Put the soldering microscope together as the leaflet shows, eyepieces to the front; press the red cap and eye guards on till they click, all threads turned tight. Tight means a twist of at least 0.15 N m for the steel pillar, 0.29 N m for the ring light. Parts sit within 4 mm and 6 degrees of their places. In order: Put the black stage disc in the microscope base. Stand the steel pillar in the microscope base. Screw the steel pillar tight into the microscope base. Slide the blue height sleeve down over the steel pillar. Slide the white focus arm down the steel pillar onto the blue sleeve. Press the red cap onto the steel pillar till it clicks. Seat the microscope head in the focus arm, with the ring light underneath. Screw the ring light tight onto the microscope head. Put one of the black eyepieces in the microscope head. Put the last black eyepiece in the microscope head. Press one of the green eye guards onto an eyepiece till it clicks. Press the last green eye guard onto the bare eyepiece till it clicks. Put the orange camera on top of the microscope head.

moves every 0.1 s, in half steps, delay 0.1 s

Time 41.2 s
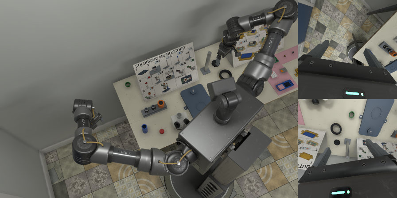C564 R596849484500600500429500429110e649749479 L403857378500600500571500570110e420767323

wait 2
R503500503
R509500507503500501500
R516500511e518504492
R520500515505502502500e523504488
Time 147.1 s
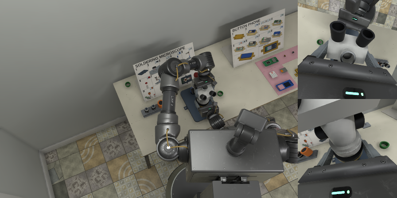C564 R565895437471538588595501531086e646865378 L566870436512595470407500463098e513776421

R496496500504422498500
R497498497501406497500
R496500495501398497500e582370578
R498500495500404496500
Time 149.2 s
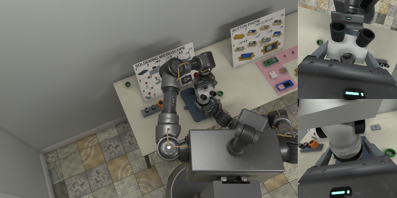C564 R565894438458538583589500545098e658859383 L566870436511594469407499463098e514776420

hold
R501498502503490501500
R499496503504460500500
R498496501504432498500e633414564
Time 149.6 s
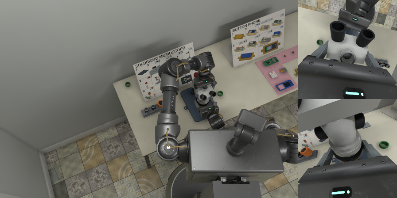C564 R565895437471538588595501531087e648864379 L566870436512594470407500463098e513776421

R497496499504414498500
R496496495501404497500
R498498495501398497500
R499500494500410496500e524398564
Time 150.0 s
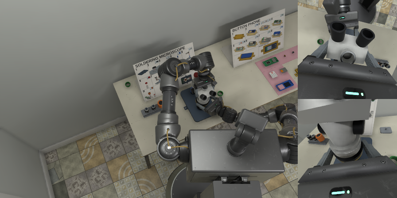C564 R565895437431537562567499574087e672845391 L566870436512595471407501463098e512776421

R502500495500428496511 L501494497
R500498496499458498500
R501498497499486498500
R501498497500516500500 L498494496498500501500
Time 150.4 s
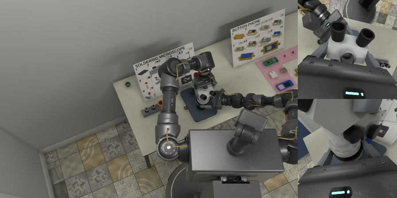C564 R565895437410538522523498597087e674830401 L566870436512595470407500463098e513776421

R500498500500540500500
R498500501501564502500
R499496503501584502500e479590446
R502498499499596503500
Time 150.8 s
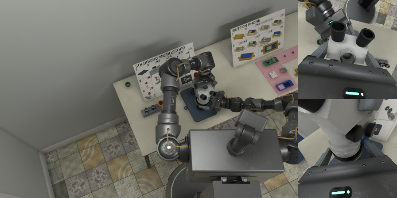C564 R565895437417538542545498589098e675836397 L566870436512595470407500463098e513776421

R503496501500598504500
R504502498499586503500
R505504496498570501485
R505502496498546501500
